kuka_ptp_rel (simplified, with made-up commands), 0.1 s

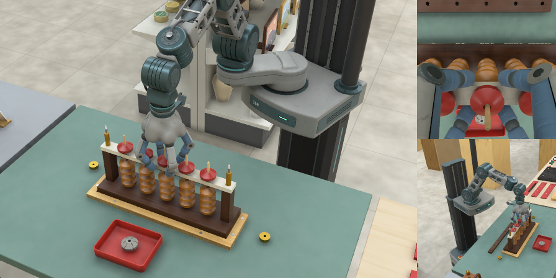R joints 34 -52 29 89 0 62 -46, 606 44 155, 0 1 -100, 43 90 1, 50, tips 0 -34 157, 34 0 157, 0 35 158, -35 0 157. Torso joints 591. Base. Camera 1262 828 1044, -56 -54 -62, -70 71 1

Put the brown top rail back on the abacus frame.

PTP_REL {A1 -0.68, A2 0.88, A3 -1.29, A4 -1.58, A5 -0.08, A6 2.89, A7 -0.12}
GRIP(51.9)
